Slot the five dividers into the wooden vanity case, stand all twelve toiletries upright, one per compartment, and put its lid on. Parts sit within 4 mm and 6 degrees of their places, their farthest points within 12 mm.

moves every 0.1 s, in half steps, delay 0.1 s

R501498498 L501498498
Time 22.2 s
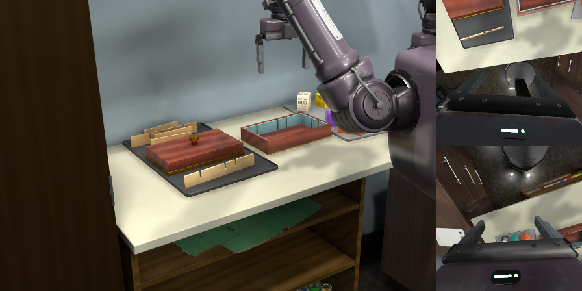C523 R645610621500600500404500472110e702532572 L539591588500600500596500528110e529522512

B500501504
B501503513
B503506525
L496502495 B504509538
L493502496 B504511549
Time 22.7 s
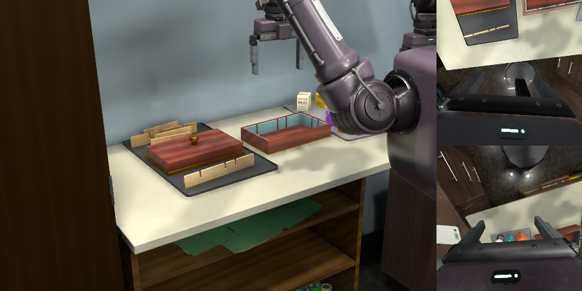C523 R637610622500600500406500467110e697532575 L533590583500600500594500533110e527522508

B505513558
B506515565
B506517571
B506518574
B506517574
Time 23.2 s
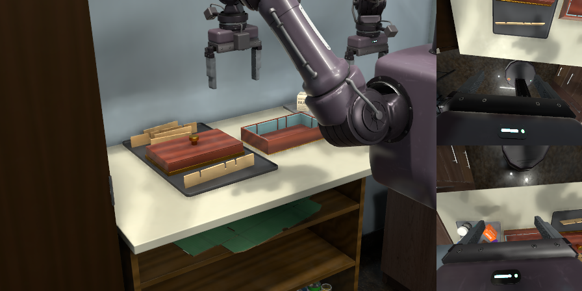C523 R590610620500600500418500442110e660532592 L501590554500600500582500558110e516522479

B506517573
B505516570
B505515563
B505513555
B504511546
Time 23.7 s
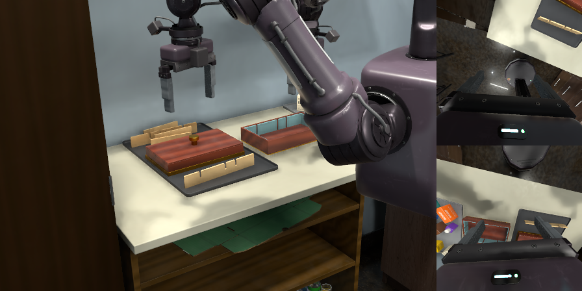C523 R553610608500600500434500425110e631532597 L482591522500600500566500575110e514522455

B503508535
R504500500 B502505523
B501502510
B502500507
B506499515
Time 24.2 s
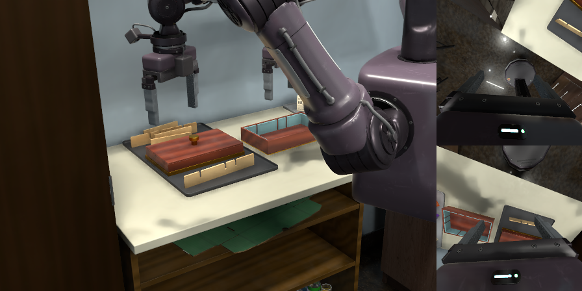C523 R538610600500600500442500419110e614532597 L476591508500600500558500581110e515522443

B511499528
B515500540
B519500551
B523500560
B526500567
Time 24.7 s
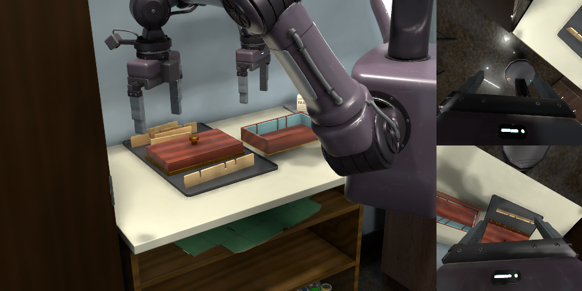C523 R517610595500600500454500411110e595532601 L468591495500600500546500589110e516522437

B527501571
B527501574
B527501574
B527500572
B525500567
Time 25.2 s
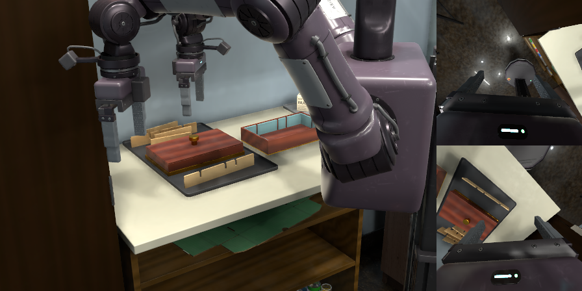C523 R478610574500600500480500402110e552532602 L458591465500600500520500598110e521522422

B523500561
B520500552
B516500542
B511500530
B506500518
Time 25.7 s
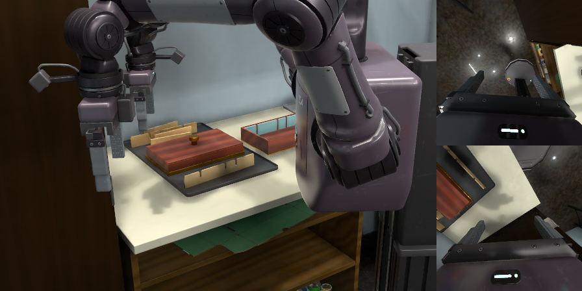C523 R453610552500600500501500400110e518532595 L457591441500600500499500600110e527522412

hold
hold
hold
hold
hold
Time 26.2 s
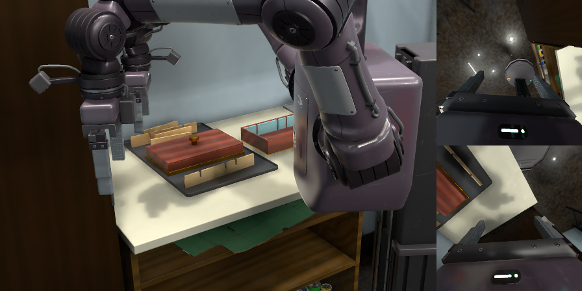C523 R452610550500600500503500400110e514532593 L458590439500600500497500600110e528522410

hold
hold
hold
hold
hold
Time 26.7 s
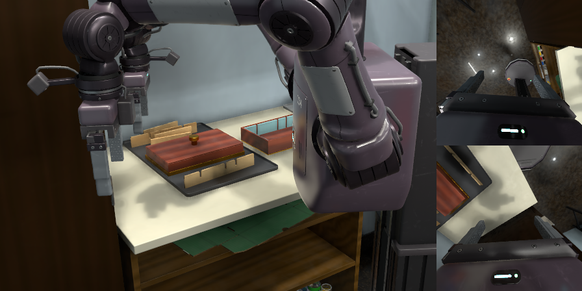C523 R451610550500600500503500400110e514532593 L457590439500600500497500600110e528522410

R518512517500494500460
R535528535500486500460
R552540554500482500460
R562548565500478500500e549518555
R564552568500476500460e557518553
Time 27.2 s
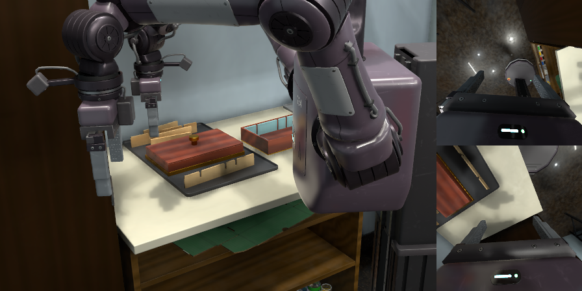C523 R460617559500600500514500401096e519535601 L457591439500600500497500600110e528522410

R565550567500476500460e560518547
R563550566500476500460e561514538
R563550566500476500460e562520537
R563550566502476501473e562524532
R565552567502476501500e564524526
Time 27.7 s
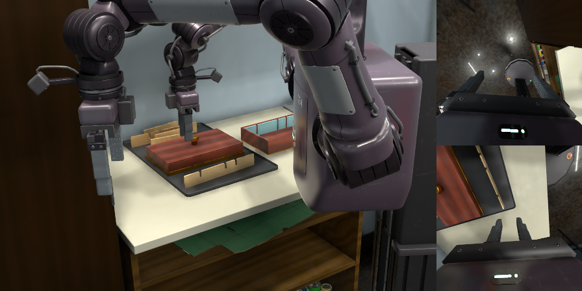C523 R477631578500600499537499407024e537541615 L457590439500600500497500600110e528522410

R567552568501478498500e565532527
R565552567501478498500e562530521
R559558561503478499500e554520511
R551562551503482499500e537516508
R534562529501490498500
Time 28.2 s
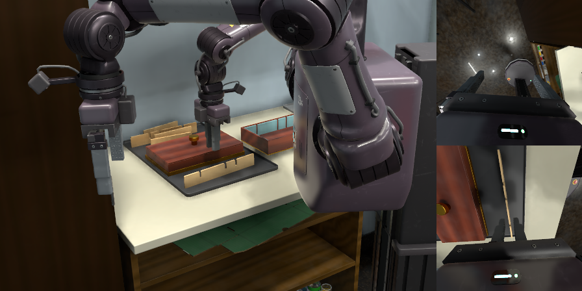C523 R493647595500600500556500417018e556548621 L457590440500600500497500600110e528522411

R514554511
R505532503
hold
R505498499502500501500
hold
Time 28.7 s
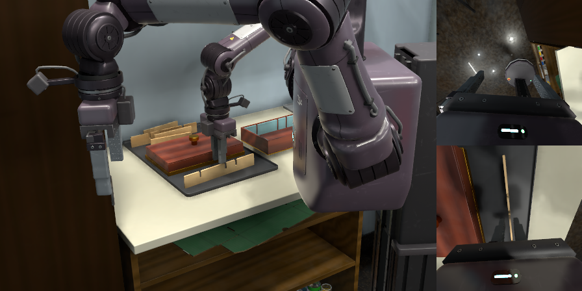C523 R496657598500600500558500419018e556552623 L457591440500600500497500600110e528522411

hold
R501498498
hold
R501504498
R503516499
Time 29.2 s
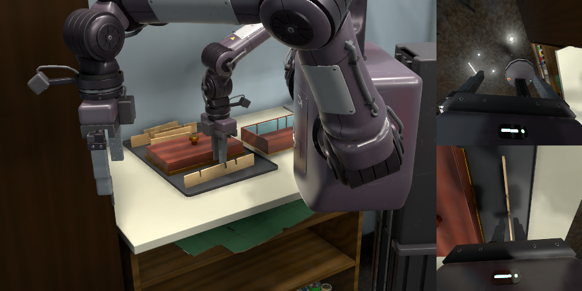C523 R496657598500600500558500419018e556552623 L457590440500600500497500600110e528522411

R503522499
R503524499
R503520499
R501510498
R502504497
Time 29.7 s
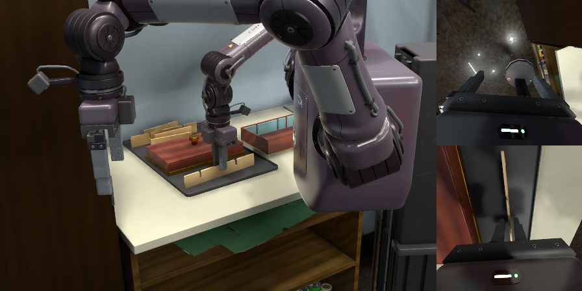C523 R496663598500600500558500419018e554555624 L457590440500600500497500600110e528522411

hold
hold
R503498499500500500492
hold
R503500499
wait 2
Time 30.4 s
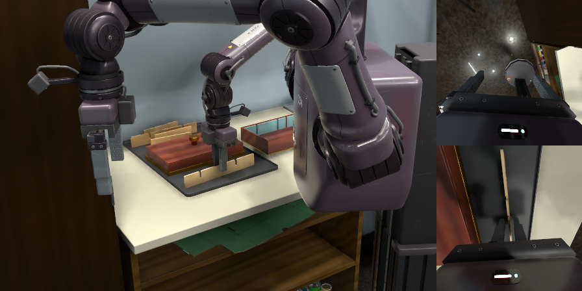C523 R496664598500600500558500419012e554555625 L457590440500600500497500600110e528522411

R501498498500500500496
hold
R503498499500500500497
hold
hold
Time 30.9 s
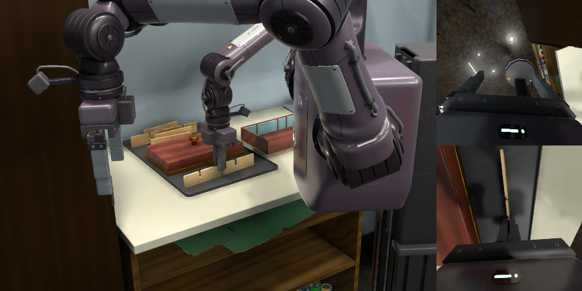C523 R496664598500600500558500419003e554556625 L457590440500600500497500600110e528522411

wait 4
R504496498
hold
R504498498
hold
hold
R503470499
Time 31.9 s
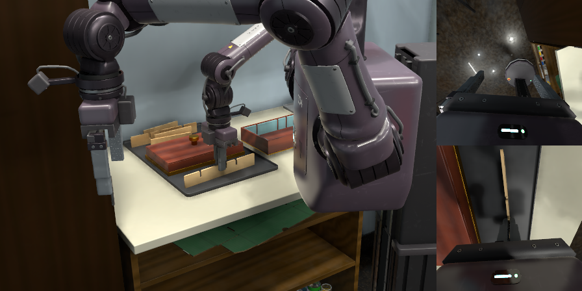C523 R496663598500600500558500419003e554555625 L457590440500600500497500600110e528522411

R503438499
R504416500
R511412509
R531434537
R554462567
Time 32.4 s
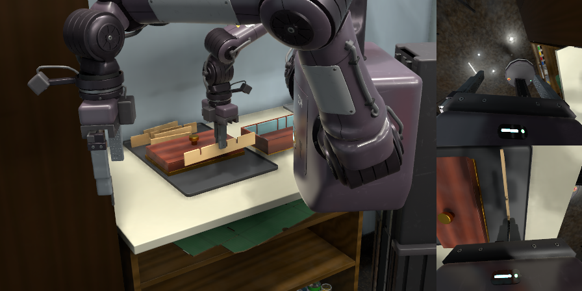C523 R498645600500600500559500419003e562547620 L457590439500600500497500600110e528522411

R563484582500502500500
R567494586500504500500e564500475
R567498586e563524488
R567500586e548514486
R567500586503502499500e537508485
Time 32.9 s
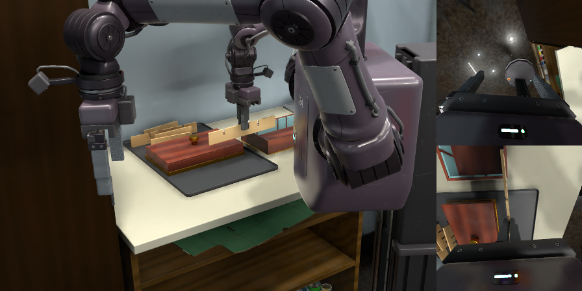C523 R515642623500600499557499418003e582543611 L457590440500600500497500600110e528522411

R568498585503504499500e532512489
R567498584e520506491
R566498585500502500500
R567498586500502500500
R567498586503504499500
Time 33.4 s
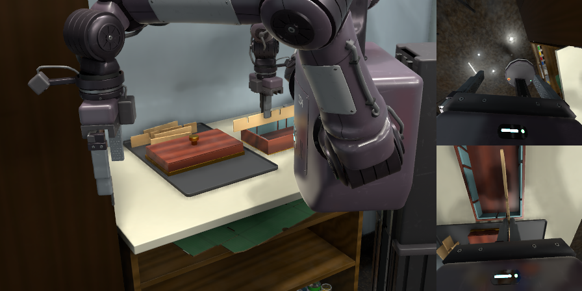C523 R533643648500600499555499417003e590544607 L457590440500600500497500600110e528522411

R567500584
R561506578500502500500
R543526553
R521542524
R506534506503500499500
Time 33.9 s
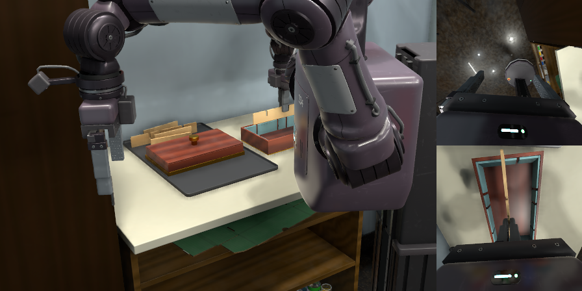C523 R548647667500600499553499415003e587545610 L457590440500600500497500600110e528522411

R503516499
hold
hold
hold
hold
R501502498
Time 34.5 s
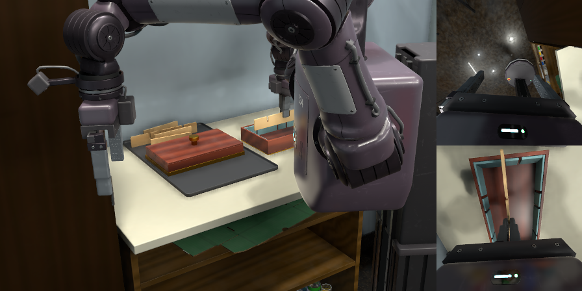C523 R548650668500600500553500415003e586547611 L457590439500600500497500600110e528522411

R502502497
hold
R504498498
hold
hold
R501500498
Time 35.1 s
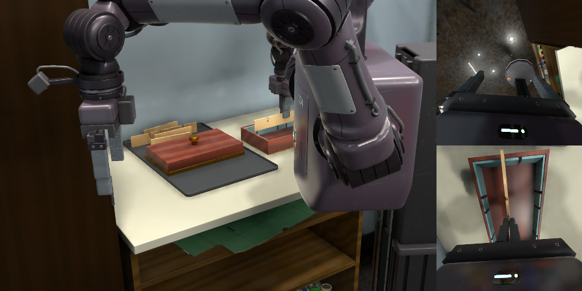C523 R549651668500600500553500415003e587547611 L457590440500600500497500600110e528522411

R501502498
R501512498
R503520499
R503514499
hold
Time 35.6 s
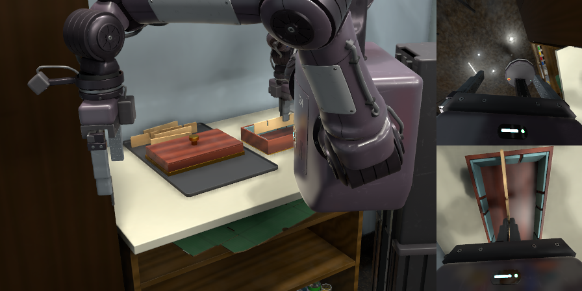C523 R548654668500600500553500415003e586549612 L457590440500600500497500600110e528522411

hold
R501516498
R501532498
R501538498
R503536499
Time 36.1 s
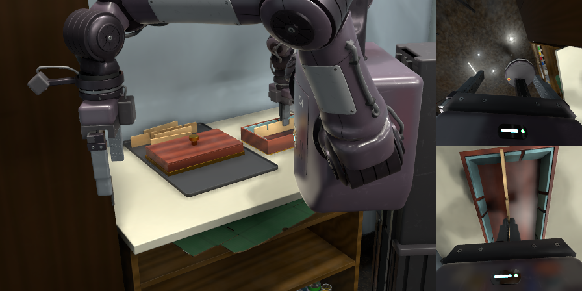C523 R548659668500600500553500415003e586550614 L457590439500600500497500600110e528522411

R501522498
hold
hold
R503500499500500500511
hold
hold
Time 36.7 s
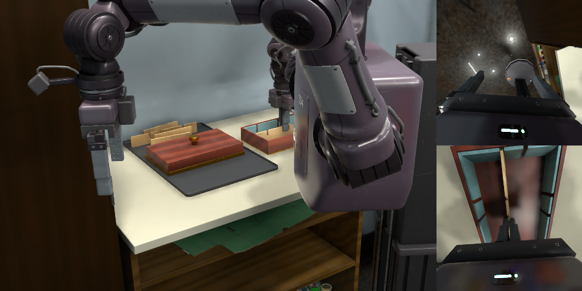C523 R548663668500600500553500415003e585552615 L457590439500600500497500600110e528522411

hold
R501498498
hold
hold
hold
